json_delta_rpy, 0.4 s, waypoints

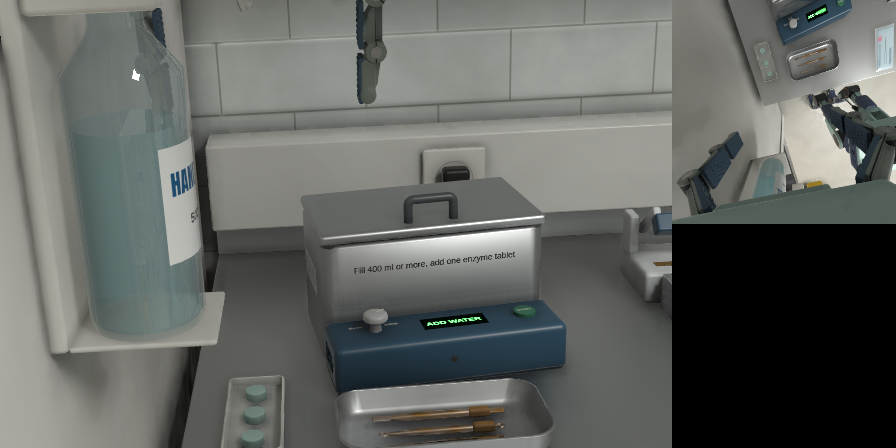R 325 405 351, 0 0 -100, 0 -100 0, 138. Camera -406 374 515, 94 -2 -34, -4 -100 -4

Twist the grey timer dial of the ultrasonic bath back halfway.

{"arm": {"position": {"x": 113.5, "y": -57.3, "z": -80.7}, "rotation": {"roll": -0.4, "pitch": -9.7, "yaw": -6.0}}}
